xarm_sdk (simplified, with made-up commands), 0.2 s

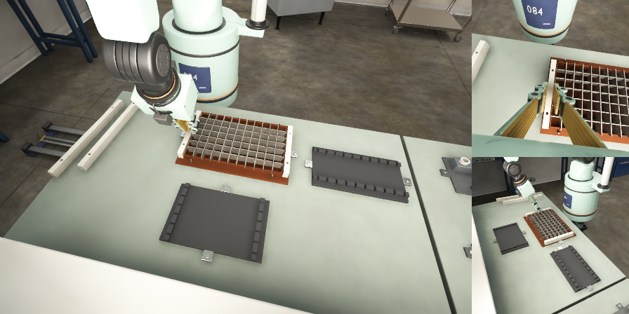R 423 75 51, -42 0 -91, 0 100 0, 15. Camera 909 310 581, -60 -10 -79, -20 98 3
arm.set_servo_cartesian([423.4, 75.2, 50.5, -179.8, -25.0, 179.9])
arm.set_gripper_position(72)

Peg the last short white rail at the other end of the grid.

arm.set_servo_cartesian([423.4, 75.1, 49.4, -179.8, -25.0, 179.9])
arm.set_gripper_position(146)
